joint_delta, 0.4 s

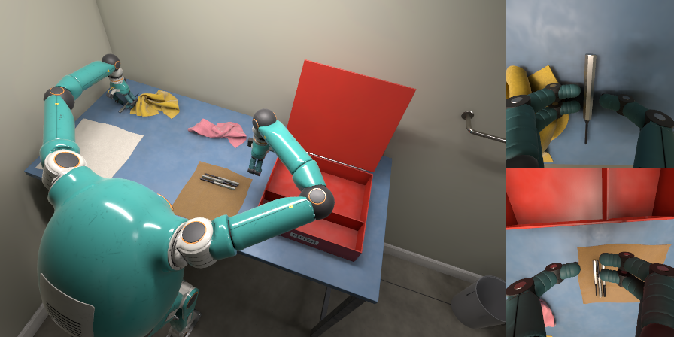R joints 113 77 -72 110 -75 94 52, 469 -223 149, 1 0 -100, -99 -12 -1, 23, tips 0 -20 130, 12 19 131, -12 19 131. L joints 90 75 -74 52 -81 82 91, 583 526 6, 2 -1 -100, -8 100 -1, 23, tips 0 21 130, 12 -19 131, -12 -19 131. Torso joints 417. Base. Camera -192 -463 1053, 57 22 -79, 45 -89 7

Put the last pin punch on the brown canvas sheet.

R500499500499500500500499t500499500i500499500m500500500 L493495500495500491498499t500499500i500500500m500500500
